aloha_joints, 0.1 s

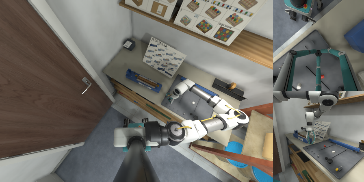R joints 73 84 -94 119 -103 72 -131, 345 -357 63, 1 0 -100, 98 -20 1, 17, tips 0 -14 198, 12 8 199, -15 8 199. Torso joints 406. Base. Camera 41 -13 1105, 36 0 -93, -3 -100 -1
[1.275, 1.467, -1.634, 2.077, -1.797, 1.255, -2.293, 0.10, 0.000, -0.014, 0.198, 0.012, 0.008, 0.199, -0.015, 0.008, 0.199, 0.406, 0.000, 0.000, 0.000]

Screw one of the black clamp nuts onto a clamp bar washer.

[1.396, 1.269, -1.677, 2.033, -1.767, 1.326, -2.316, 0.01, 0.000, 0.004, 0.191, -0.012, -0.005, 0.188, 0.011, -0.007, 0.187, 0.405, 0.000, 0.000, 0.000]
